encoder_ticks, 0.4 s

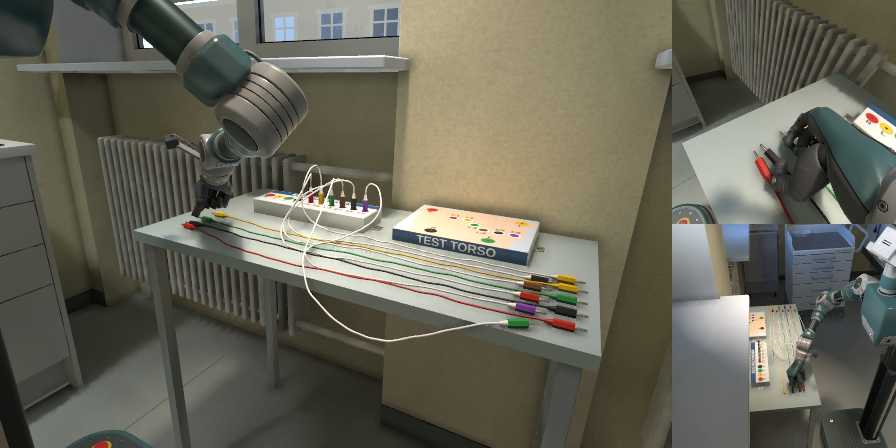R joints 26 47 -69 107 40 -32 37, 393 -16 30, -19 35 -92, 86 51 1, 10, tips 17 29 107, 18 65 108, 6 44 74, -10 40 66, -21 39 59. Torso joints 778. Base. Camera -287 -780 338, 82 47 -32, 49 -87 1
2343,2578,1261,3263,2507,1687,2464,10,17,29,107,18,65,108,6,44,74,-10,40,66,-21,39,59,778,0,0,2048

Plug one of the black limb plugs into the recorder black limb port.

2335,2568,1249,3235,2525,1720,2449,10,17,29,107,18,65,108,6,44,74,-10,41,65,-21,39,59,778,0,0,2048
